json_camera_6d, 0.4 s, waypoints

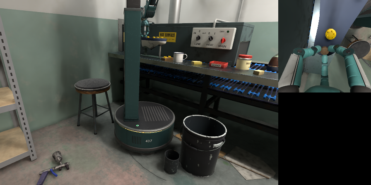R 52 -590 1640, -3 94 34, -82 17 -54, 23, tips 0 -20 151, 17 10 151, -17 10 151. Base. Camera 910, 3 -93 -35
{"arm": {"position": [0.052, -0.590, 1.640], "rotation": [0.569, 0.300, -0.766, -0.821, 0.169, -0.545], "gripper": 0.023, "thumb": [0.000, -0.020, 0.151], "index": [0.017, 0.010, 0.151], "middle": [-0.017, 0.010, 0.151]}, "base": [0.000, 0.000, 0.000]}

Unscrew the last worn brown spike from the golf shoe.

{"arm": {"position": [0.053, -0.590, 1.639], "rotation": [0.901, 0.180, -0.395, -0.433, 0.306, -0.848], "gripper": 0.026, "thumb": [0.000, -0.022, 0.151], "index": [0.018, 0.011, 0.152], "middle": [-0.019, 0.011, 0.151]}, "base": [0.000, 0.000, 0.000]}
